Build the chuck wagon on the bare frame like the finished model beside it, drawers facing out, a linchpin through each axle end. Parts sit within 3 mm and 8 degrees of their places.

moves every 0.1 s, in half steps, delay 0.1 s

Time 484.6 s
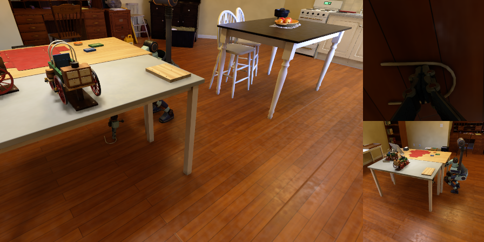C532 R349824678492599488565497424000e384679720

R518500515509500492500
R516500511508500493500
R517502513506500494500
R514502512506500494500
R507500508
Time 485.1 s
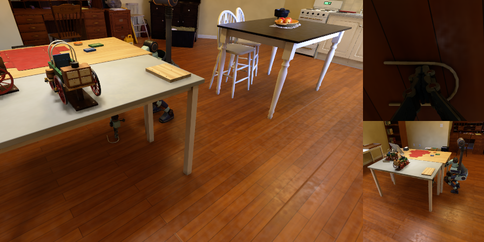C532 R354824681497600496565498424000e385679719

hold
R500500500
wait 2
B499500500
B497501500
B496501500
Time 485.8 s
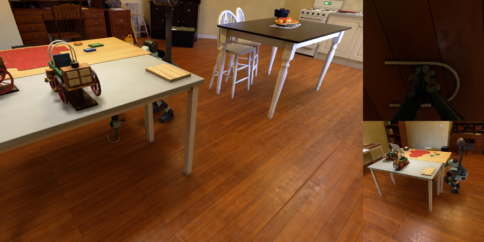C532 R355824682498600497564498424000e385679719

B495502500
B494502500
B492503500
B491503499
B491503499
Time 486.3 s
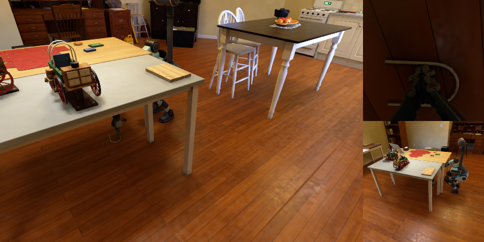C532 R358824683498600497564498424000e388679721

B491503500
B491503500
B490503500
B491503500
B492503500
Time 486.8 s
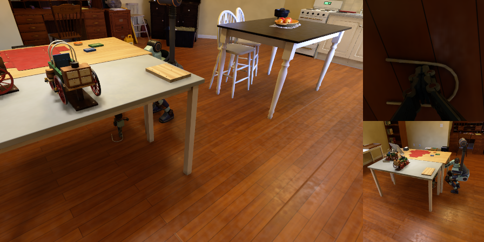C532 R363824686498600497564498423000e393679723

B493502499
B493502499
B494502500
B496501500
hold
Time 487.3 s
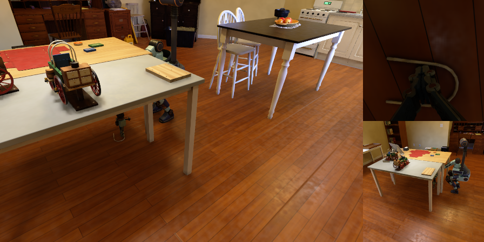C532 R366824687498600497564498423000e397679724

hold
hold
R499488498500498500500
R498478497500492500500
R499482494501478502500
R505496497501462502517
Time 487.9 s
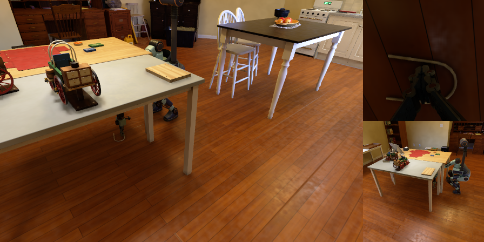C532 R366822687498600496566498425000e396676723

R508500498503448501500
R508500498503438501500
R511500496501434502500
R513500495501434502500
R512500497503436501500
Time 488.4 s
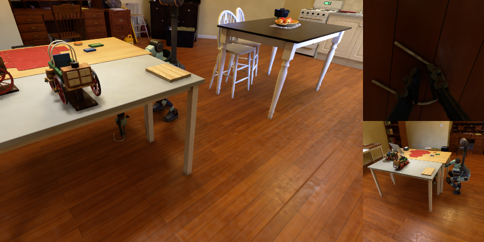C532 R368821686499600497594500466017e395674723

R512500500503436501500
R508500502503444501500
R507500500501454502500
R504500500501468502500
R503500501501480502500
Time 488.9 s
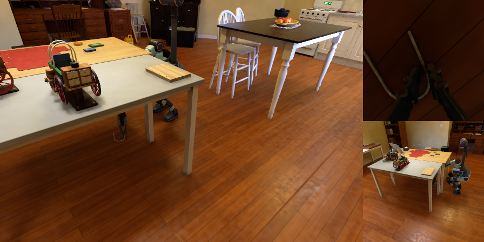C532 R371821686499600498598501520017e394674723

hold
hold
hold
R500506500
R500512500
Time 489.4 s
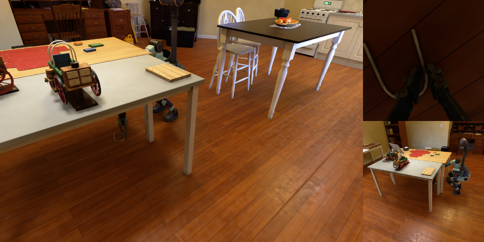C532 R371821686499600498596502529017e394674723

R501514502
R501512502
R500508500
hold
hold
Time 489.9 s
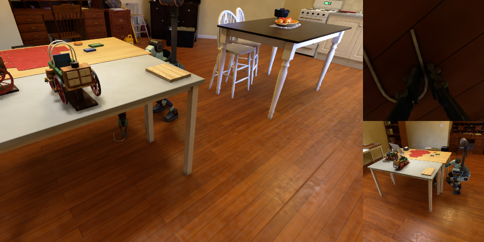C532 R371824686499600498596502529017e396678725

R500500500500500500483
hold
hold
hold
hold
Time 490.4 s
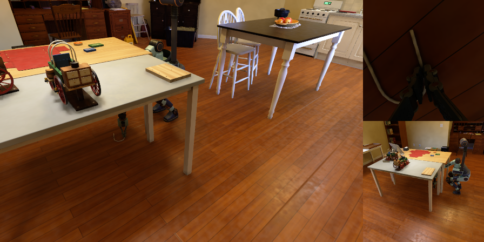C532 R372824686499600498596502529005e396678725

hold
hold
R500502500
hold
hold
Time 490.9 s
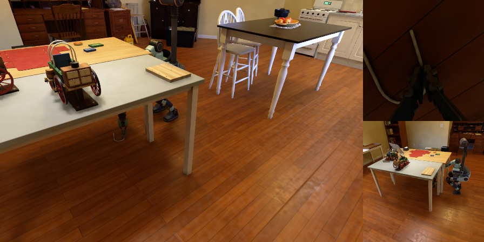C532 R371824686499600498596502529004e396678725

R500490500
R500480500
R503490505
R499494498
hold
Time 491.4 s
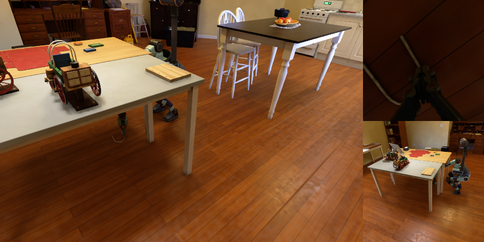C532 R372821686499600498596502529000e394674723

hold
hold
R500500500500500500517
hold
hold
hold
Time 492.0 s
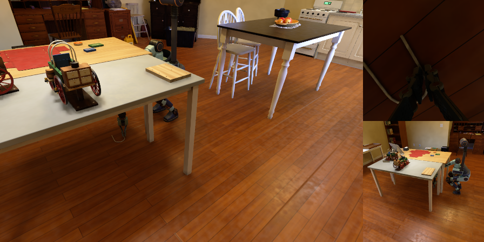C532 R371821686499600498596502529013e394674723

hold
hold
R500500500500496500500
R496502498501482502500
R495502496499470503500
R497502495499470503500
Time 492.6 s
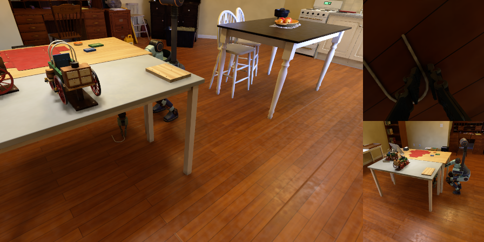C532 R371821686498600498594502534017e394674723

R496504498501478502500
R499508498501488502500
R501512502
R500510500
R503506501
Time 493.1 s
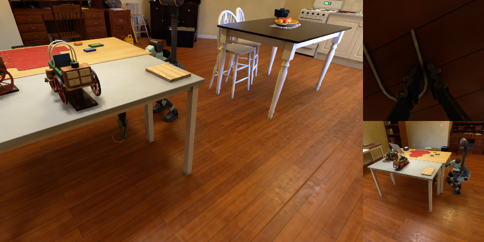C532 R371823685497600498587504550017e395677725

R508504505501500497500
R514502508502500496500
R515500510502500496500
R514500508502500496500
R508504505
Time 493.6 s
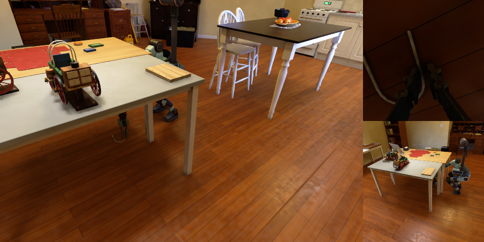C532 R373824686499600499587501550017e395677725

R503506501
hold
hold
hold
R501504502500500500483
hold
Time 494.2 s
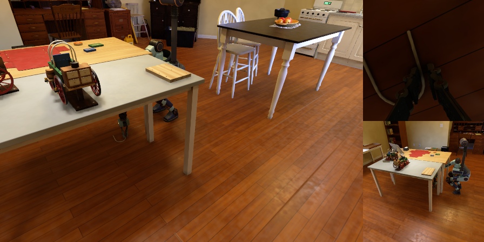C532 R374824687500600500587500550017e396678725

hold
R499502498
hold
hold
hold
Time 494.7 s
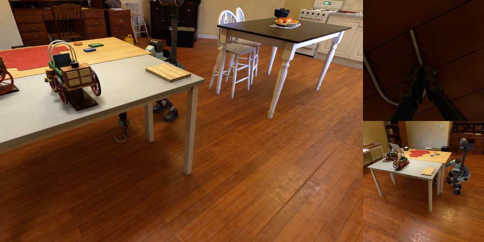C532 R374824687501600500587499550005e396678725

hold
R500496500
R500492500
R499486498
R499484498
R500488500
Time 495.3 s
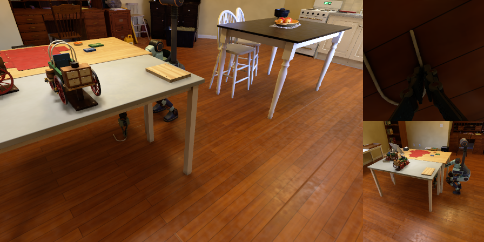C532 R374822687500600500587500550005e395676724

R501496502
hold
hold
hold
B494499500
B485497500
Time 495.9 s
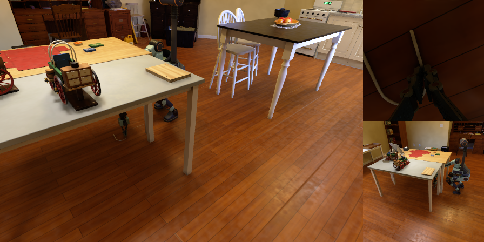C532 R374821687500600500587500550005e394673723

B473495500
B463493500
B453491500
B446490501
B441489501
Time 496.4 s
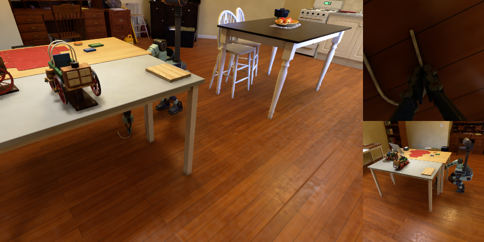C532 R384821699501600500587500550005e404673736

B439488500
B435487500
B435488500
B438488501
B442489501
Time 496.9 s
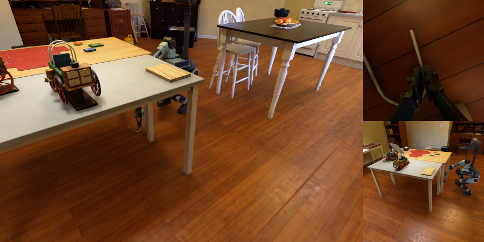C532 R407821727500600500587500550005e426673763

B447490500
B454492500
B463493500
B474495500
B484497500
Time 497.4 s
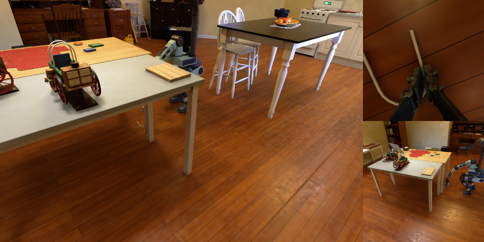C532 R424821748500600500587500550005e444673785

hold
hold
hold
hold
hold
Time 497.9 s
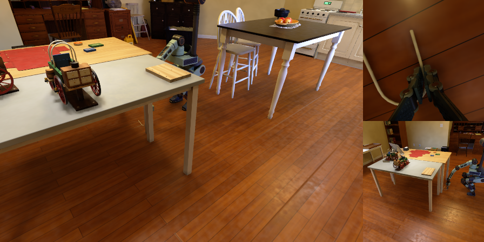C532 R427821751500600500587500550005e446673788

hold
R500494500
R500486500e500486500
R500476500e501478502
R500468500e502470503
R500460500e500460500
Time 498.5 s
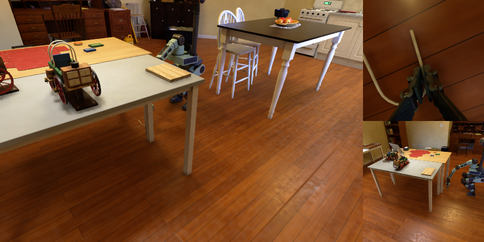C532 R427818751500600500587500550005e446670788

R500454500e498450497
R500450500e497448495
R500450500e498448497
R500456500e500456500
R500456500e500456500
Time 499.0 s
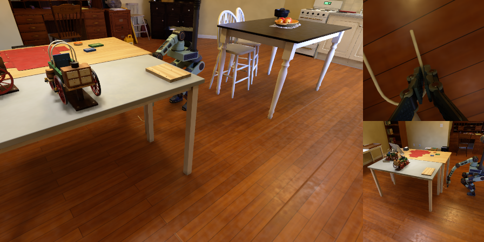C532 R427805751500600500587500550005e446657787

R500456500e500456500
R500460500e501462502
R500460500e501462502
R500458500e500458500
R500454500e499454498
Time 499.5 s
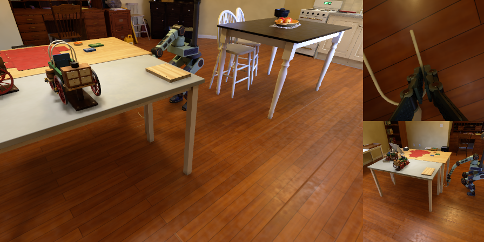C532 R427794751500600500587500550005e446645787

R502456499e499456498
R500460500e500460500
R500464500e501466502
R500462500e500462500
R500460500e500460500
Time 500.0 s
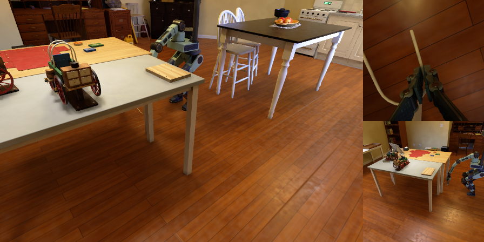C532 R427782751500600500587500550005e445634787

R500462500e501462502
R500462500e501462502
R500460500e500460500
R500458500e500458500
R500458500e500460500
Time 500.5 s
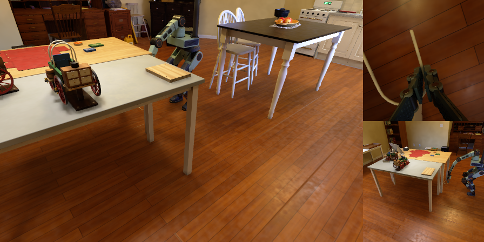C532 R427771751500600500587500550005e445623787

R500458500e500460500
R500460500e501462502
R500466500e505468504
R500476500e506480506
R500484500e502486503
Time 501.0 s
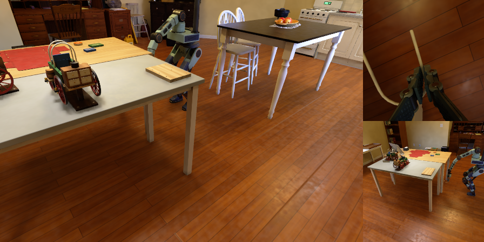C532 R427760751500600500587500550005e446612787

Re500492500
hold
R500498500
hold
hold
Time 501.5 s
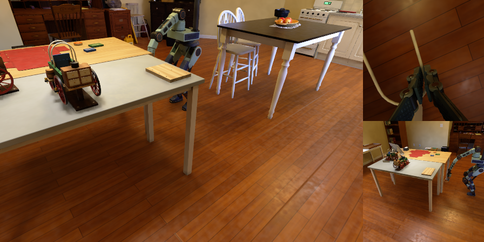C532 R427758751500600500587500550005e446611788

R503476505500508500500
R507450512498516501500
R508424521499524503500
R507410531501530502500
R502400534500536500500
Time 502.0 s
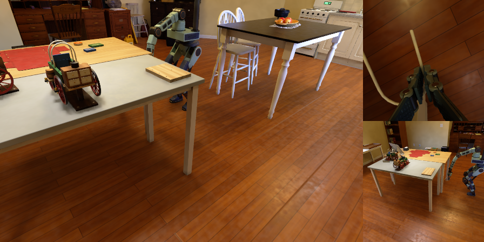C532 R428751753499600499590501543005e443596782

R498398536498540501500
R494400536501540502500
R492396537501542502500
R489400537501542502500
R489402537499542503500
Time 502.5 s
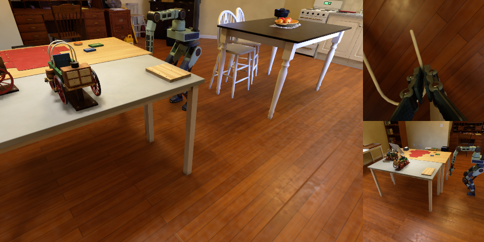C532 R427720764495600498600505505005e441564778

R487402536499544503500
R483400538498546501500
R482400539498546501500
R482400539499546503500
R480400537499546503500
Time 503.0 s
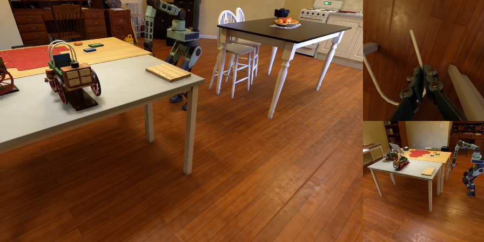C532 R423693774492600499593507463005e442536784

R479402538499548503500
R476402538499550503500
R478400537499550503500
R475400536499550503500
R472402535499552503500
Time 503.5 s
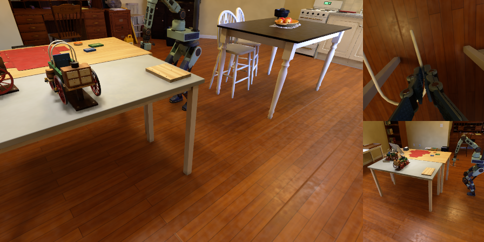C532 R418668783489599501570509429005e451512795

R471404534498552501500
R471402534499554503500
R470402532499556503500
R466400530499558503500
R463404527499558503500
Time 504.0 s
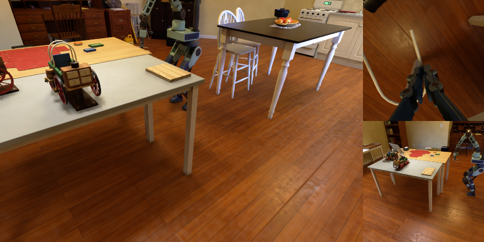C532 R409638794488599506521508403005e466496804

R461404524499560505500e542480508
R454400521499564505500
R451406515498566504500
R443414511498568504500
R443422502499568505500
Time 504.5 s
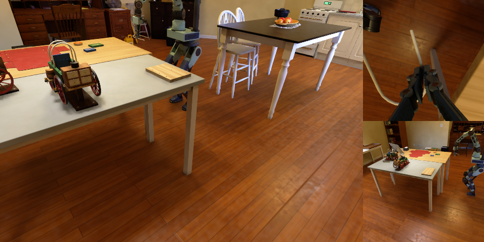C532 R398612800489599510463505407005e475490807

R442442488500566504500
R441462475500560504500
R453488472499542503500
R467502473499528503500
R484504484499514503500
